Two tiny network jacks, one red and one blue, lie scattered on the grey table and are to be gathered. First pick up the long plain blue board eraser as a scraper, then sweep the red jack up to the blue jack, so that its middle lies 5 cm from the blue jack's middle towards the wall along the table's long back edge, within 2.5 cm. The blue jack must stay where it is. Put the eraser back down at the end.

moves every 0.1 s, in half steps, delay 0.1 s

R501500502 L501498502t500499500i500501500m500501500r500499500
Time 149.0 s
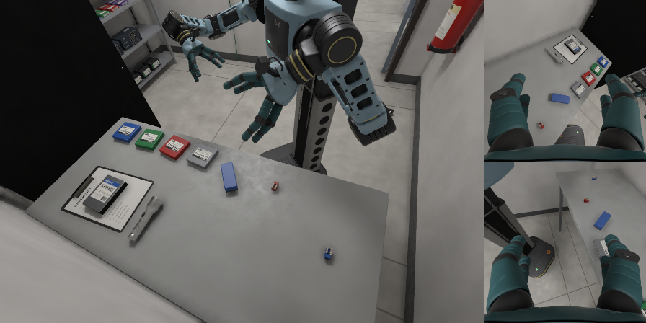C553 R453623458556563446436491424112t519434631i519566631m481566631r481434631e452622550 L493584345420560497472466590112t519566631i519434631m481434631r481566631e576616358

L499506506500496498500t500488500i500512500m500512500r500488500
L496516509501490496500
L490536514502482492500t500489500i500511500m500511500r500489500
L483556519503472488500t500489500i500511500m500511500r500489500
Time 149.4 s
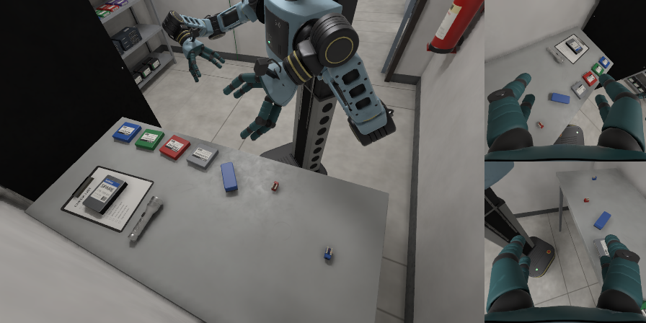C553 R453623458556563446436491424112t519434631i519566631m481566631r481434631e452622550 L492586346421561495468466588095t519555631i519444631m481444631r481556631e576616358

L476570523503464486500t500499500i500501500m500501500r500499500
L473578527506458485500t500491500i500515501m500515501r500485501
L473582527506456483500t500496500i500504500m500504500r500496500
L473584527506456483500
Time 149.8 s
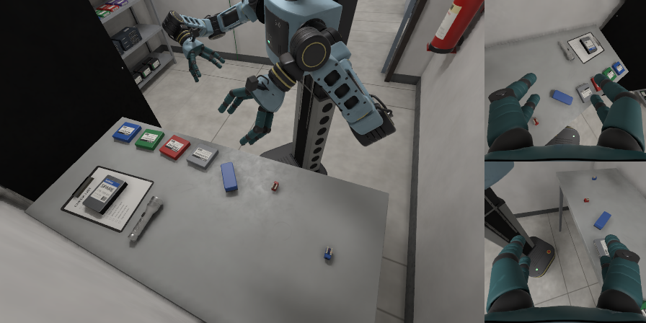C553 R453623458556563446436491424112t519434631i519566631m481566631r481434631e452622550 L488598349429568481447467578078t519547632i519453632m481453632r481547632e578618360

L473584527504456482500t500496500i500504500m500504500r500496500
L473584527504458482500t500485499i500522498m500522498r500478498
L473584527506458483500t500499500i500501500m500501500r500499500
L471584526506456483500t500505500i500495499m500495499r500505499
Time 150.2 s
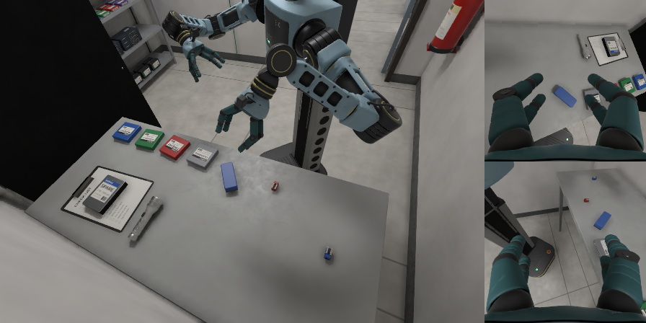C553 R454623458556563446436491424112t519434631i519566631m481566631r481434631e452622550 L483613352444575466426472560056t519537631i519465632m481465632r481535632e578613358

L471584526506456483500
L473584527506456483500
L474586525506456483500e413346488
L474584523506456483500e391352501
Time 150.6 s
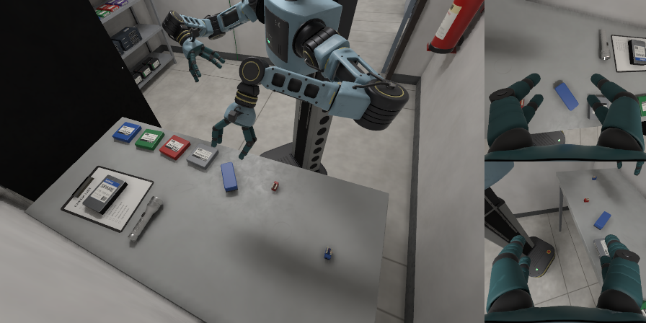C553 R454623458556563446436491424112t519434631i519566631m481566631r481434631e452622550 L478628356462582456410478538073t519545631i519456631m481456631r481544631e572595353

L472584524506456483500e369378514
L469584526506458483500
L469588526506458483500
R501498502 L470590524508458483500
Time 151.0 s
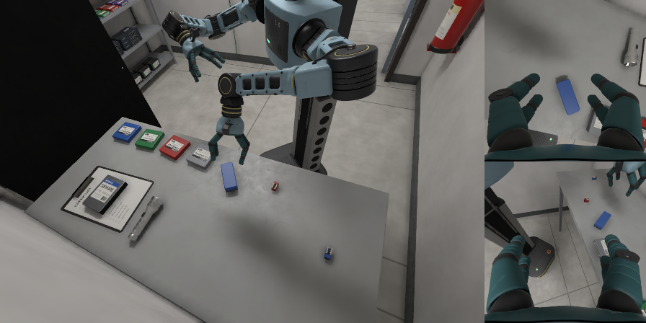C553 R453623458556563446436491424112t519434631i519566631m481566631r481434631e452622550 L474643359483586451401488512074t519545631i519455631m481455631r481545631e552572354

L471598518508458485500
L474604512508460485500
L483596502505468489500
L491578494504480493500e443542513
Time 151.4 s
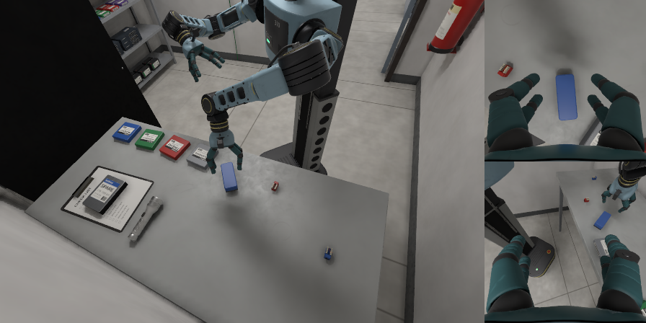C553 R453623458556563446436491424112t519434631i519566631m481566631r481434631e452622550 L469661362504588453401498487074t519545631i519455631m481455631r481545631e529571360

L498550491502490499500
L502526492
hold
L502500500500500500500
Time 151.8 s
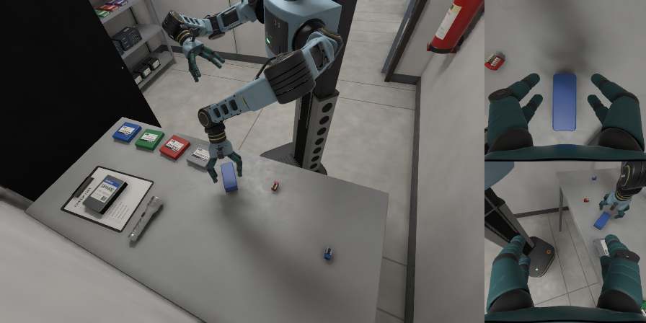C553 R453623458556563446436491424112t519434631i519566631m481566631r481434631e452622550 L469669360509589455402500480074t519545631i519455631m481455631r481545631e521576361

hold
hold
L502500500
R504510501e499512498 L502510500e498514500
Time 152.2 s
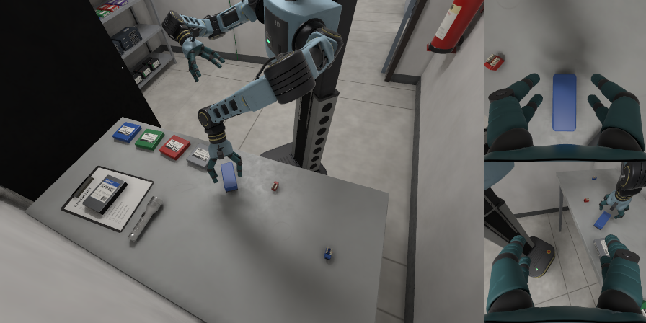C553 R453623458556563446436491424112t519434631i519566631m481566631r481434631e452622550 L468669360510589455402500480074t519545631i519455631m481455631r481545631e521576361

R504528501e499528498 L502526500e498530500
R501542502e500544498 L502542500e498544501
R500546502e499548498 L502544500e500548500
R501536502e499540498 L502536500e500540500
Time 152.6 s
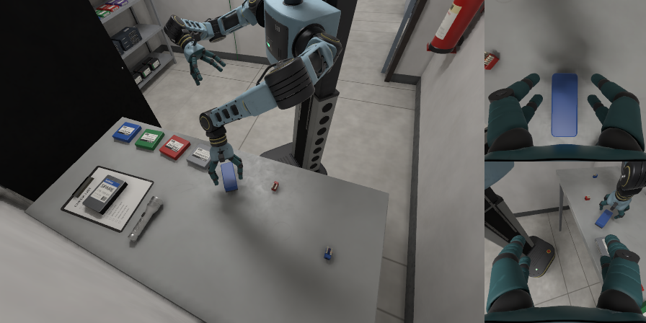C553 R453628458556563446436491424112t519434631i519566631m481566631r481434631e453626550 L469675360510589455402500480074t519545631i519455631m481455631r481545631e521580361

R502520500
R504506501
hold
hold
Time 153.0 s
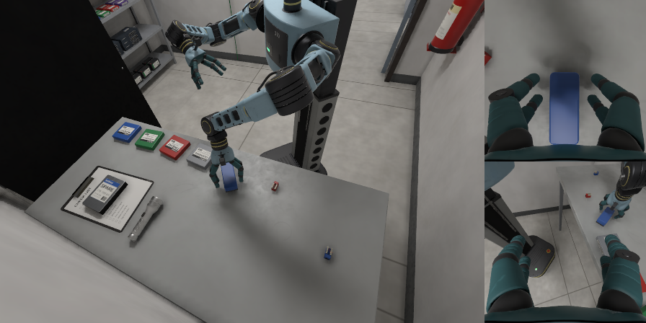C553 R454632458556563446436491424112t519434631i519566631m481566631r481434631e452631550 L469678360509589455402500480074t519545631i519455631m481455631r481545631e522585361

hold
L501512502t500496500i500505500m500505500r500495500
L501522504t500490500
L501528506t500495500i500505500m500505500r500495500e479506511
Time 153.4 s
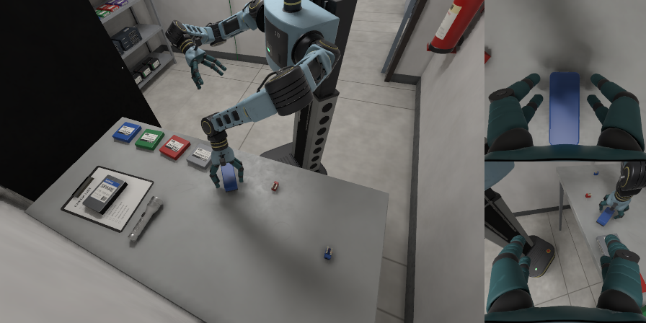C553 R453632458556563446436491424112t519434631i519566631m481566631r481434631e452631550 L469679360510589455402500480070t519543631i519457631m481457631r481543631e521585361

L499526506t500496500i500505500m500505500r500495500e476500515
L501518504t500500499i500501500m500501500r500499500
Lt500493499i500510499m500510499r500490499
Lt500484497i500523496m500523496r500478496
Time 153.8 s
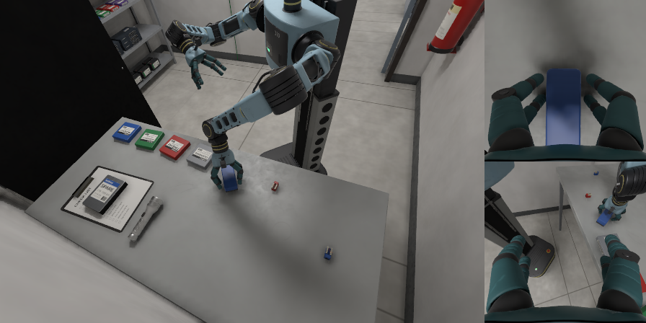C553 R454632458556563446436491424112t519434631i519566631m481566631r481434631e452631550 L468683361509589455402500480058t519537631i519462631m481462631r481538631e518585363

Lt500481496i500528494m500529494r500471494
Lt500475493i500536487m500537487r500463487
Lt500480495i500528491m500528492r500473492
Lt500482496i500526492m500526493r500474493
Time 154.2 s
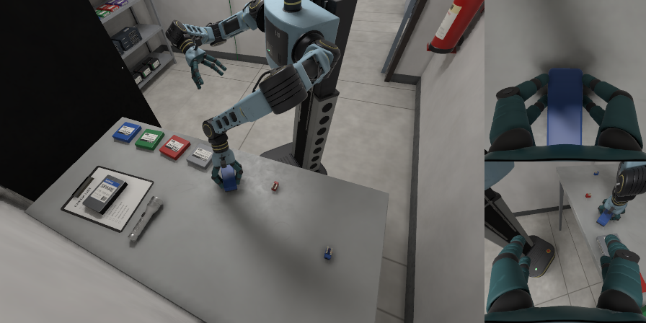C553 R453632458556563446436491424112t519434631i519566631m481566631r481434631e452631550 L468683361509589455402500480044t519530630i519470630m481470630r481530630e518585363

Lt500483496i500525493m500525493r500476494
Lt500484496i500524493m500524493r500477494
Lt500485497i500523494m500523494r500478495
Lr500479495
Lm500522495
L502494499
L502474499
L504454499500504500500t500486497i500522494m500521495r500480495
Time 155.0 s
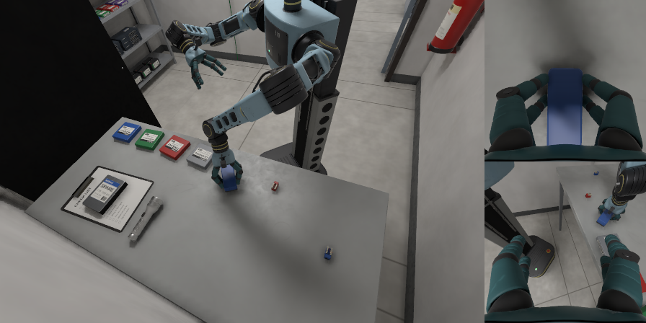C553 R453632458556563446436491424112t519434631i519566631m481566631r481434631e452631550 L468682361509589455402500480044t519530630i519470630m481469631r481530630e518585363

L510440500500510500500
L516446500500520500500i500521494r500481495
L523464497500530500500i500521495m500520495
L530482497500540500500
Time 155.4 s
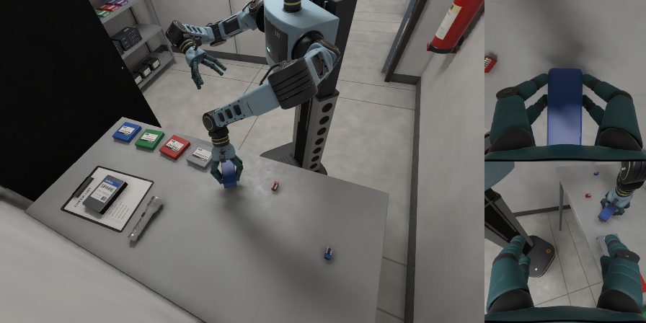C553 R454632458556563446436491424112t519434631i519566631m481566631r481434631e452631550 L470674361506589454401500488044t519530630i519470630m481469631r481530630e523581362

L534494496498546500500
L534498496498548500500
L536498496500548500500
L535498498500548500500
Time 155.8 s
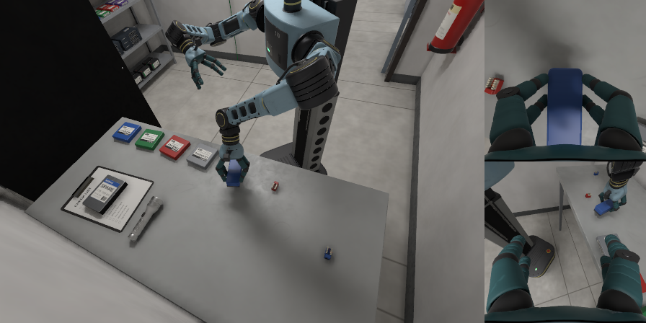C553 R453632458556563446436491424112t519434631i519566631m481566631r481434631e452631550 L475672360492589454402500518044t519530630i519470631m481469631r481530630e536579357

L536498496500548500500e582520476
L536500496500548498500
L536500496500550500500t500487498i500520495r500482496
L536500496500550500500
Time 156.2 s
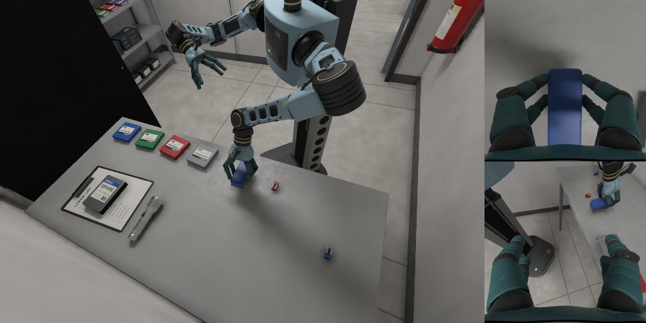C553 R454632458556563446436491424112t519434631i519566631m481566631r481434631e452631550 L480672359481589458409500542039t519528630i519472630m481470631r481529630e547582354

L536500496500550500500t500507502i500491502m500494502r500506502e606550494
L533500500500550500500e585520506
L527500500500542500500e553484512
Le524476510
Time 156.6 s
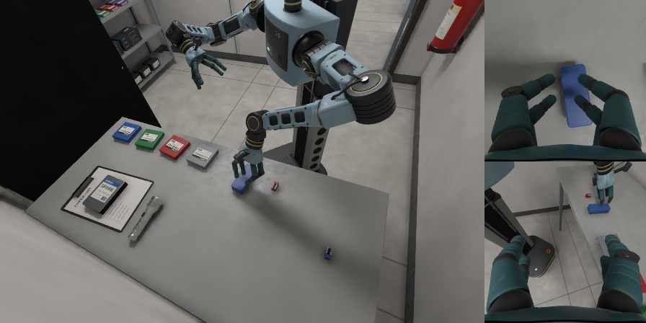C553 R454632458556563446436491424112t519434631i519566631m481566631r481434631e452631550 L486673358469589466426499567036t519527631i519475630m481475630r481525630e565589353

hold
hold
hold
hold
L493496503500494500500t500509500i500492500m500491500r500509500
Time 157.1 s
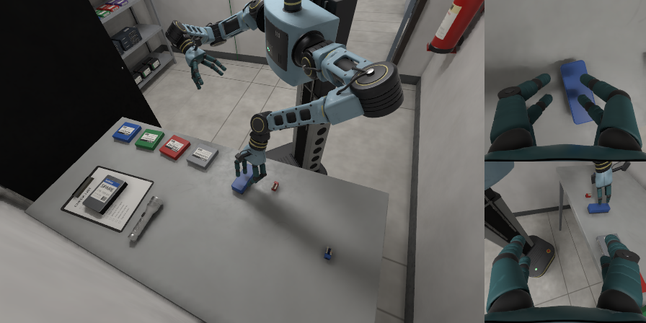C553 R453632458556563446436491424112t519434631i519566631m481566631r481434631e452631550 L487673358466589469431500572041t519529631i519471631m481472631r481528631e568585354

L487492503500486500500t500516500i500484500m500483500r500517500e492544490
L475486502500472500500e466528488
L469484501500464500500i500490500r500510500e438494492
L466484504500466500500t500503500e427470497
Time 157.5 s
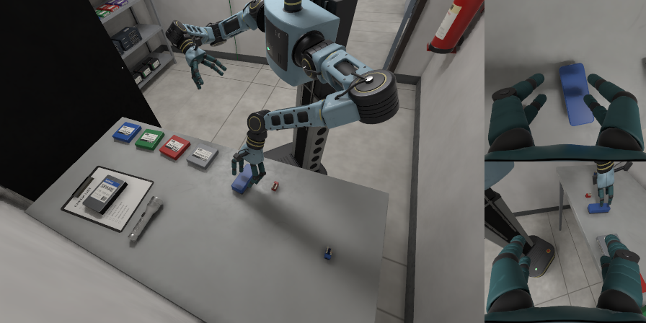C553 R454632458556563446436491424112t519434631i519566631m481566631r481434631e452631550 L484671358470589465424500565069t519543631i519458631m481457631r481542631e564589353

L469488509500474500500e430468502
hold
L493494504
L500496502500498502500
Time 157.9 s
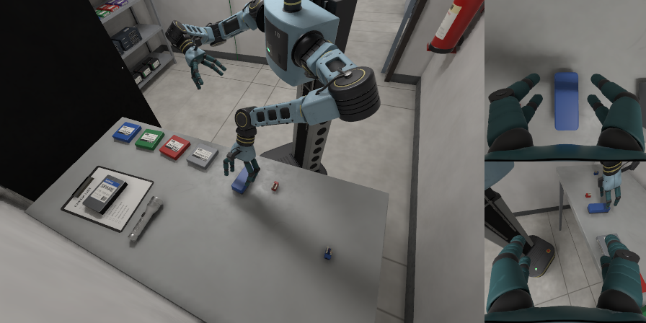C553 R453632458556563446436491424112t519434631i519566631m481566631r481434631e452631550 L480670358476589461416501553073t519545631i519455631m481455631r481545631e555585353

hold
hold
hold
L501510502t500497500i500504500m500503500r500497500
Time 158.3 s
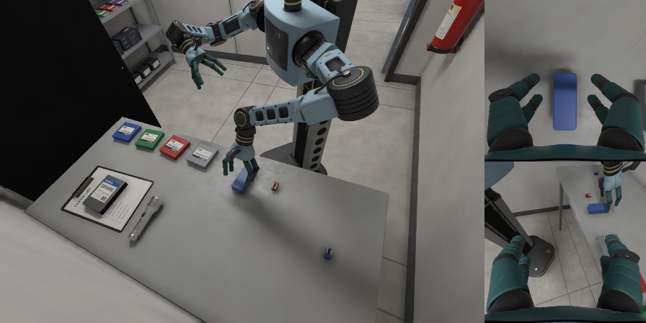C553 R454632458556563446436491424112t519434631i519566631m481566631r481434631e452631550 L479669358476589461415500553073t519545631i519455631m481455631r481545631e555585353

L501524502t500492500i500512500m500511500r500489500
L501534502t500496500i500504500m500505500r500496500
L501540502t500492499i500512499m500512499r500488499
L501540502500498500500t500499500i500501500m500501500r500499500
